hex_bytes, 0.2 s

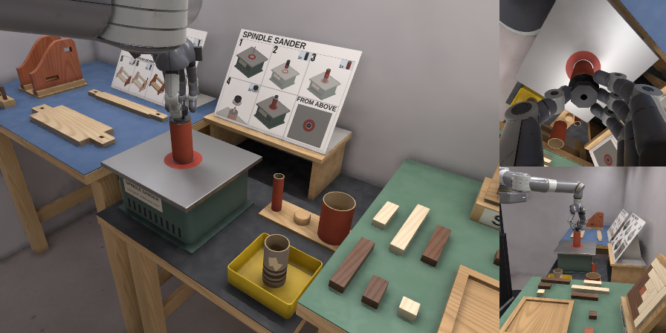R -168 364 856, 0 100 0, 1 0 100, 35, tips 0 -28 175, 30 24 177, 0 30 178, -30 25 177. Camera 1399, 1 53 85, 100 -3 0

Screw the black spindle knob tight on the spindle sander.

80C7FF7FD809818C95E0A80081C7F58007E77FE8007DF7FE8007E47F2
